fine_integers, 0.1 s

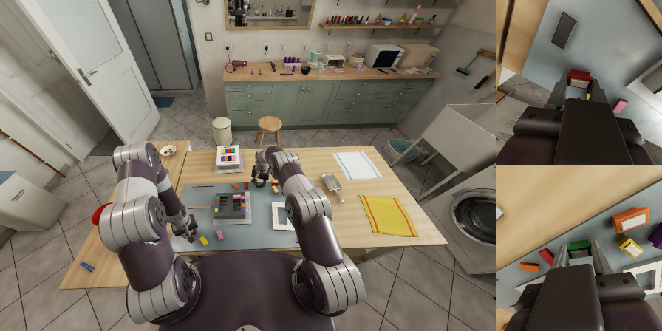R 574 -90 48, 0 1 -100, -32 -95 -1, 44. L 299 264 47, 0 0 -100, 44 -90 0, 44. Base. Camera 21 -2 858, 65 -2 -76, -3 -100 0
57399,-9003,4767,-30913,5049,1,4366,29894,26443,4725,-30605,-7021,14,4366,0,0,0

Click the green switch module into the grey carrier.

57403,-8972,5116,-30920,5048,-3,3266,29909,26429,4731,-30606,-7021,11,3287,-8,15,1
